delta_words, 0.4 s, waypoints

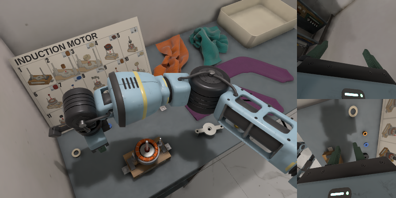R -153 594 222, 0 100 -1, -49 1 87, 40. L 169 856 -397, -60 76 25, -33 6 -94, 110. Base. Camera 1507, 0 84 54, 100 0 0

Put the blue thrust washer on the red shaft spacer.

R right 1 down 50 away 93 tipleft 1 L right 0 B500500500
